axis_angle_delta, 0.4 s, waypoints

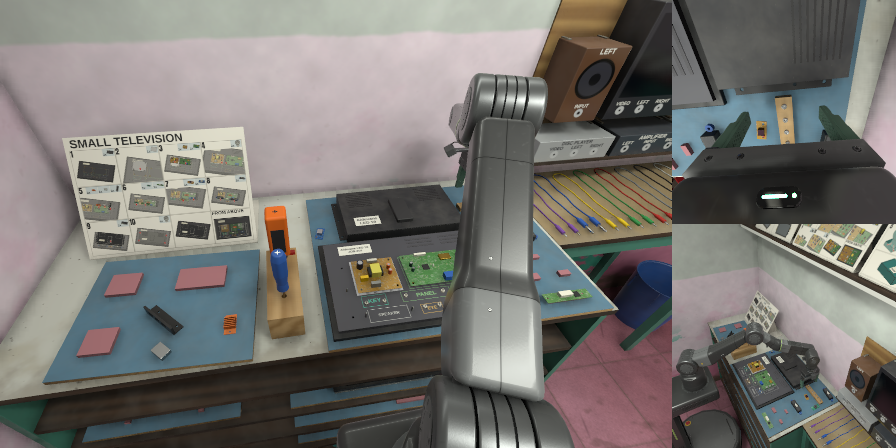R 697 -356 65, 0 0 -100, 100 -2 0, 99. Base. Camera -10 163 637, 74 -14 -66, -18 -98 0

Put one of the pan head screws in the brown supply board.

position: 0.0 0.0 -0.2; rotation: -0.67 -0.74 -0.03 0.2
base: 0.0 0.0 0.0
